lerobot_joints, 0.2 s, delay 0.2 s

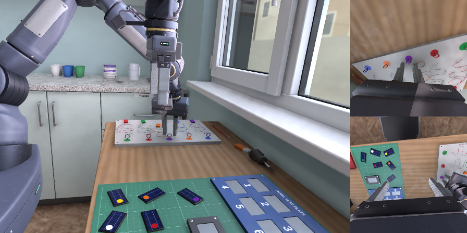R joints -51 41 -17 73 -5 79 39, 441 68 187, 0 0 -100, 0 100 0, 110. L joints -7 37 -9 94 -38 50 93, 519 270 23, 9 23 -97, -93 36 0, 22. Torso joints 436. Camera 358 -450 282, 23 94 -27, 97 -22 6
{"right_j1.pos": -51.1, "right_j2.pos": 41.4, "right_j3.pos": -16.5, "right_j4.pos": 73.5, "right_j5.pos": -5.1, "right_j6.pos": 78.8, "right_j7.pos": 38.9, "right_grip.pos": 100, "left_j1.pos": -7.2, "left_j2.pos": 36.7, "left_j3.pos": -9.0, "left_j4.pos": 94.4, "left_j5.pos": -37.5, "left_j6.pos": 49.9, "left_j7.pos": 93.0, "left_grip.pos": 20, "t1.pos": 435.5}

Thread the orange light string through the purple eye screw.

{"right_j1.pos": -51.1, "right_j2.pos": 41.4, "right_j3.pos": -16.5, "right_j4.pos": 73.5, "right_j5.pos": -5.1, "right_j6.pos": 78.8, "right_j7.pos": 38.9, "right_grip.pos": 100, "left_j1.pos": -3.6, "left_j2.pos": 34.7, "left_j3.pos": -6.5, "left_j4.pos": 91.9, "left_j5.pos": -28.6, "left_j6.pos": 54.0, "left_j7.pos": 92.3, "left_grip.pos": 20, "t1.pos": 435.5}
